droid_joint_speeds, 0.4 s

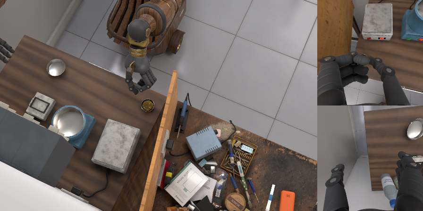R joints 52 0 60 0 -112 -90, 699 -236 923, 0 0 -100, 0 100 0, 126, tips 0 -75 145, 23 74 147, 0 74 147, -23 74 147. L joints 9 10 112 -2 -83 97, 611 327 882, 62 19 -76, 14 -98 -13, 0, tips 0 0 145, 23 -11 108, 0 -11 108, -23 -11 108. Torso joints 738. Camera 1040 698 2329, -27 -18 -95, -43 90 -5

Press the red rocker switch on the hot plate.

[0.00, 0.00, 0.00, 0.00, 0.00, 0.00, 0.00, 0.000, 0.000, 0.000, 0.000, 0.000, 0.000, 0.000, 0.000, 0.000, 0.000, 0.000, 0.000, -0.03, 0.01, 0.16, 0.00, -0.13, 0.00, 1.00, 0.000, 0.000, 0.000, 0.000, 0.000, 0.000, 0.000, 0.000, 0.000, 0.000, 0.000, 0.000, 0.000]
